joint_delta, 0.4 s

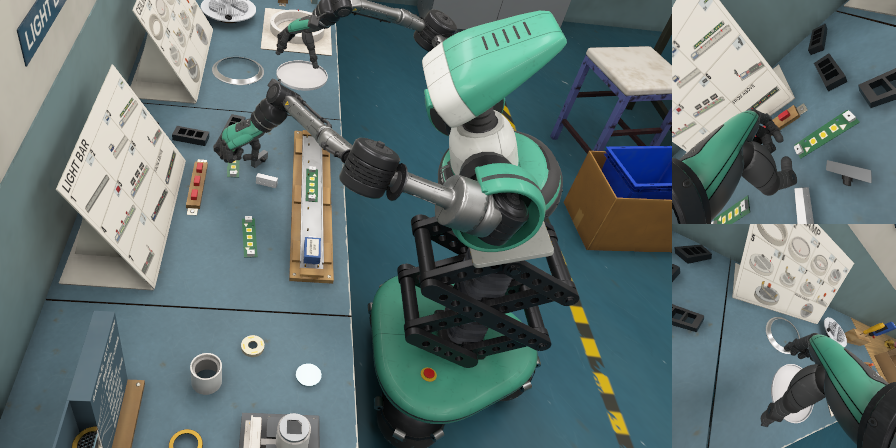R joints 140 88 -98 113 -110 88 -127, 530 -438 920, -1 0 -100, 86 -51 -1, 96, tips 15 -12 123, 21 106 124, 4 106 125, -13 107 122, -28 104 102. L joints 130 3 -109 72 79 -69 76, 662 -73 830, -2 2 -100, -100 -6 2, 13, tips 17 -27 106, 17 -67 107, 6 -44 74, -10 -40 66, -21 -39 60. Torso joints 92. Base. Camera 569 1168 1852, -10 -71 -69, -99 2 12

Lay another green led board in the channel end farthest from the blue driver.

R500499501500500501500500 L463488488479469529516501t500500500i500500500m500501500r500500499l499500500 B500500500
